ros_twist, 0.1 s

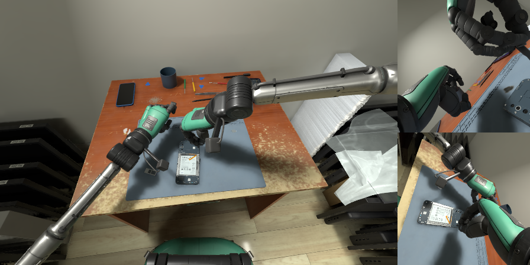R 426 5 843, 5 -11 -99, 38 92 -8, 0, tips 13 38 124, 21 48 122, 4 54 123, -9 33 67, -19 34 62. L 548 95 825, 73 -26 -63, -52 38 -76, 10, tips 17 -29 107, 18 -65 108, 6 -43 74, -10 -40 66, -21 -40 60. Base. Head 0 44. Camera 148 0 1258, 60 0 -80, 0 -100 0

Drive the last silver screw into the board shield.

right_twist: {linear: {x: 0.008, y: 0.002, z: 0.001}, angular: {x: -0.05, y: -0.05, z: -0.70}}
right_gripper: {position: 0.000}
right_thumb: {thumb_x: 0.000, thumb_y: 0.000, thumb_z: 0.000}
right_index: {index_x: 0.000, index_y: 0.000, index_z: 0.000}
right_middle: {middle_x: 0.000, middle_y: 0.000, middle_z: 0.000}
right_ring: {ring_x: 0.000, ring_y: 0.000, ring_z: 0.000}
right_little: {little_x: 0.000, little_y: 0.000, little_z: 0.000}
left_twist: {linear: {x: 0.000, y: 0.000, z: 0.000}, angular: {x: 0.00, y: 0.00, z: 0.00}}
left_gripper: {position: 0.010}
left_thumb: {thumb_x: 0.000, thumb_y: 0.000, thumb_z: 0.000}
left_index: {index_x: 0.000, index_y: 0.000, index_z: 0.000}
left_middle: {middle_x: 0.000, middle_y: 0.000, middle_z: 0.000}
left_ring: {ring_x: 0.000, ring_y: 0.000, ring_z: 0.000}
left_little: {little_x: 0.000, little_y: 0.000, little_z: 0.000}
cmd_vel: {linear: {x: 0.000, y: 0.000}, angular: {z: 0.00}}
head: {pan: 0.00, tilt: 0.00}
